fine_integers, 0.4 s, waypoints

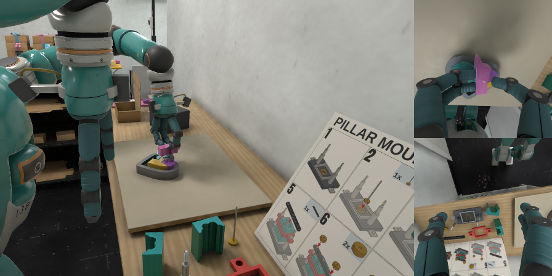R 330 -290 229, 0 0 -100, 0 100 0, 126, tips 0 -75 146, 12 74 147, -12 74 147. L 475 96 87, 9 -20 -98, 35 -91 22, 23, tips 0 22 130, 12 -18 131, -12 -18 131. Base. Camera 375 -671 437, 24 89 -38, 97 -24 5
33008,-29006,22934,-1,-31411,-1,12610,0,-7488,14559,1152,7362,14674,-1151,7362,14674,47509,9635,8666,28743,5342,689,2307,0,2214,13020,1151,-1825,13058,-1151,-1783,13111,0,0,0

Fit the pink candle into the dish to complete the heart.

33009,-29005,23005,-5,-31426,1,12610,0,-7487,14559,1151,7360,14675,-1152,7360,14675,42979,10568,8305,26425,12603,1378,816,0,1610,12744,1151,-1384,12894,-1152,-1328,12945,2,-2,0
